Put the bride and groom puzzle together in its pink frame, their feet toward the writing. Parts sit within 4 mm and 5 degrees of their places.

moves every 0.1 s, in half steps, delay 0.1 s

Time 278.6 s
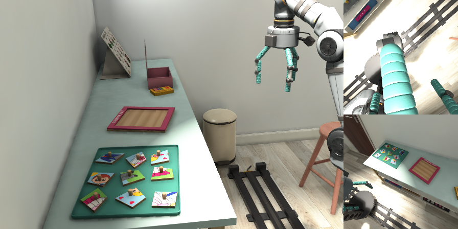C523 R589598543499600500491500600128e616556501

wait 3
R500502500e504488493
Re507480489
Re507476489
Re509474487
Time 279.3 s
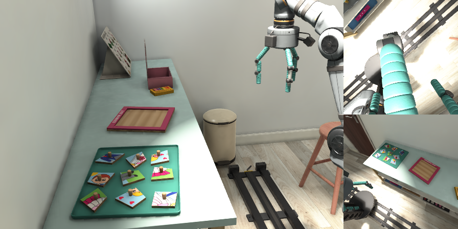C523 R589598543499600500491500600128e616554500

Re508470485
Re508466485
Re508464485
Re509462487
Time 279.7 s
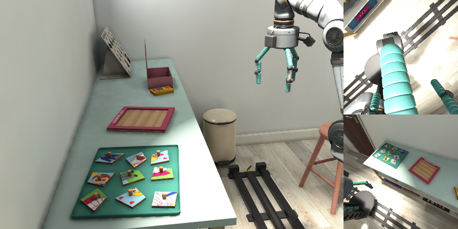C523 R589598543499600500491500600128e618546496

Re509460487
R500500500e509456487
Re507454488
Re505454490
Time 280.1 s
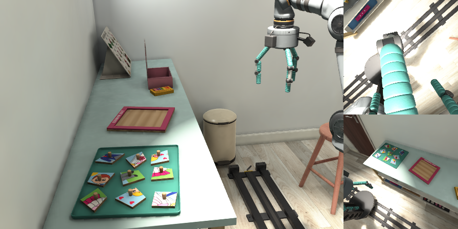C523 R589598543499600500492500600128e620536494

Re503456491
Re504456493
R499500498e503456495
Re501456496
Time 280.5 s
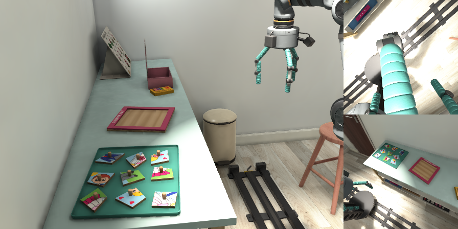C523 R589598543500600500492500600128e620527493

Re501458498
Re500458500
Re500458500
R500498500e498458501
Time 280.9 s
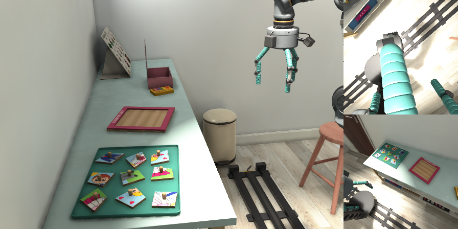C523 R589599543500600500491500600128e620520493

Re497458503
Re497462503
Re497468503
Re499472502
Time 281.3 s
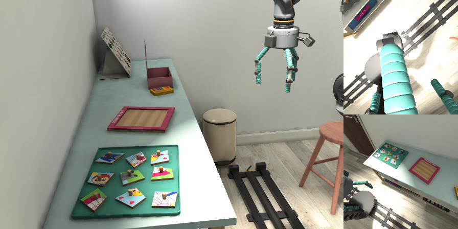C523 R589598543500600500492500600128e619510494

R500498500e499476502
Re499480502
R500498500e499484502
Re500488500
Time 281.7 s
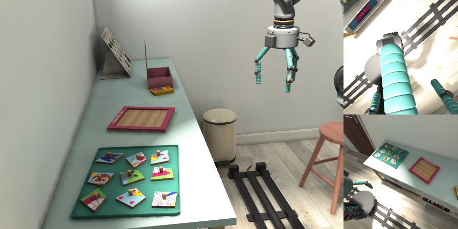C523 R589598543500600500492500600128e618505495

hold
hold
hold
R488502495501502502460
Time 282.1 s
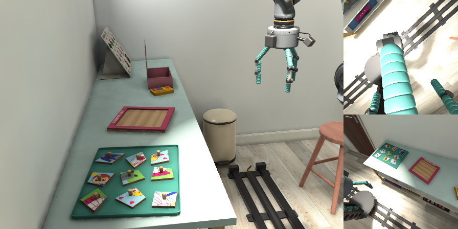C523 R589598543500600500492500600128e618505495

R472506490502504501460
R447514478503506503460
R424522469506508505460
R409526463506510505460
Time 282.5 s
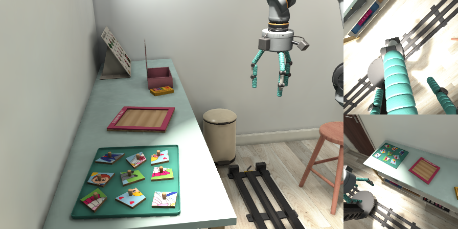C523 R578601538497600503496497600104e613505493

R400528461506512505460
R398528460506510505460
R397528458506510506460
R397528458504510507460
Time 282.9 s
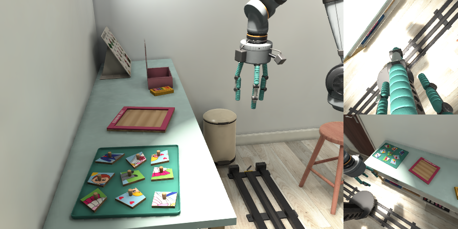C523 R556608530495600507505493600068e599506490

R398528460504510507460
R397528462506510506463
R398530460506512506500
R398528460505512509500
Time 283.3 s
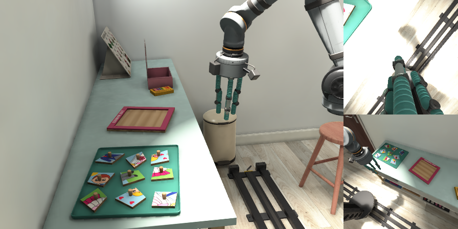C523 R534614521492599511513490599032e583510487

R396528460505510509500
R399528462504510507500
R396530460504510507500
R396530460507510508500
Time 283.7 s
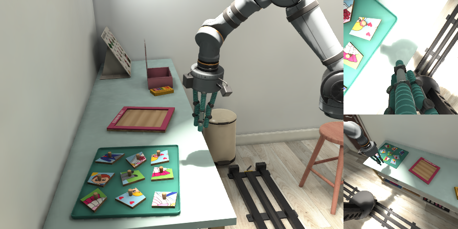C523 R512621512489598515522488597022e567517482

R399528462507510508500
R399528462505510509500
R397528464505510509500
R397528462505510509500
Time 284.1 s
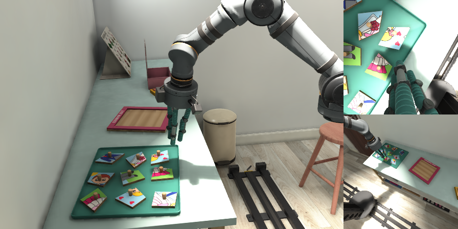C523 R490627503486597519530486594022e551527475

R396528460505512509500
R397530464505510509500
R400530467505510509500
R417526473505510509500
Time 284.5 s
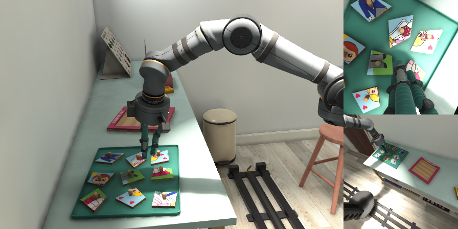C523 R469633494483596523538485591022e537545467

R435522478504508507500
R462516491504504505500
R480510498
R492504502
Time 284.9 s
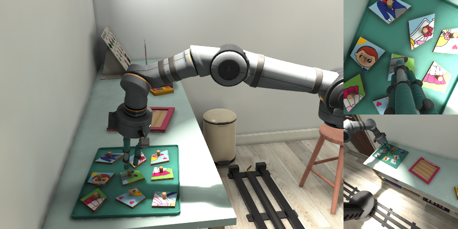C523 R460637491481595526542484589022e531558463

hold
hold
hold
R501506502
R501516502
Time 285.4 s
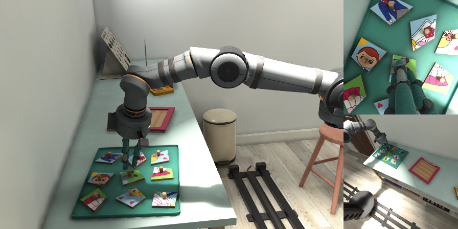C523 R459638491480595526542484589022e531559464

R499528502
R499532502
R499528502
R498520501
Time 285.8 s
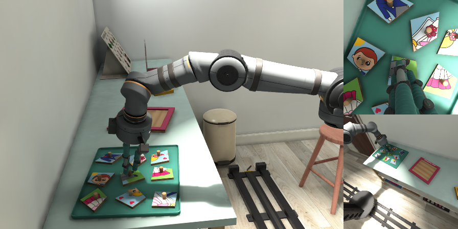C523 R459643491481595526542484589022e531561464

R500510500
hold
hold
R500500500500500500478
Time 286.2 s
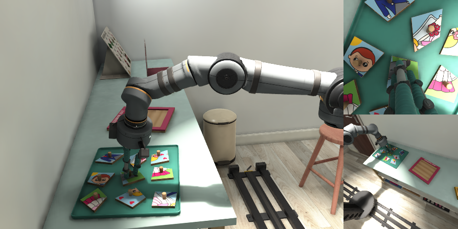C523 R459645491480595526542484589022e531563464

hold
hold
hold
hold
